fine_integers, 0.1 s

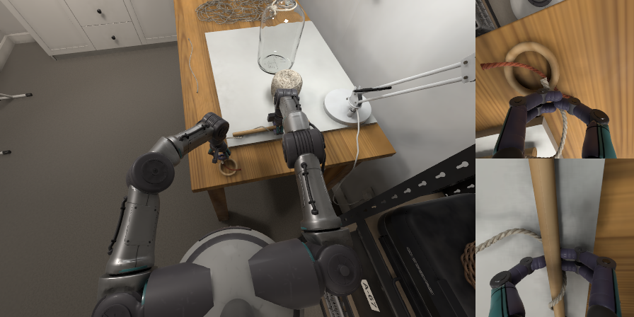R 482 -246 770, 8 0 -100, -100 -1 -7, 12, tips 0 -13 84, 8 10 85, -8 10 85. L 395 -21 777, -4 -1 -100, 38 92 -3, 0, tips 0 5 84, 8 2 84, -8 -3 85. Camera 44 -13 1413, 47 -9 -88, -19 -98 0
48234,-24639,77018,-21902,21764,-824,1212,0,-1319,8359,760,1018,8473,-760,1028,8474,39466,-2051,77739,-6098,-30401,357,0,0,483,8423,760,172,8428,-760,-256,8493

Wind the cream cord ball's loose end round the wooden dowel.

48230,-24636,77029,-21902,21764,-826,0,0,-885,8164,760,662,8355,-760,644,8298,40403,-319,77308,-10512,-29358,264,0,0,252,8272,760,355,8305,-760,-9,8355
